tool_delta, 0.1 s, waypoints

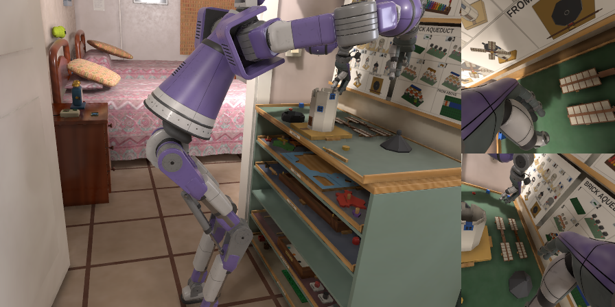R 535 151 1222, 0 100 0, 47 0 88, 96, tips 15 -10 124, 23 105 125, 7 105 126, -10 40 66. L 482 297 1667, -45 88 -13, -65 -42 -63, 25, tips 15 -27 125, 24 -67 126, 6 -67 126, -10 -40 66. Base. Camera 1235, 2 35 94, 100 -5 0

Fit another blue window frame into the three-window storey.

R501500501500500499500t500500500i501501500m500499500r500500500 L478482510509497485499t500500500i500500500r500500499 B500500500
